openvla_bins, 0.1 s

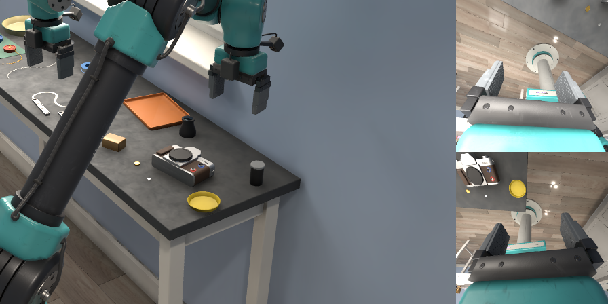R 20 -109 1531, -6 87 49, 81 33 -48, 94. L -403 -196 1720, -5 87 49, 78 34 -53, 94. Camera 945, 7 -87 -49

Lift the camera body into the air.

128 128 128 128 128 128 255 138 132 131 127 141 131 255
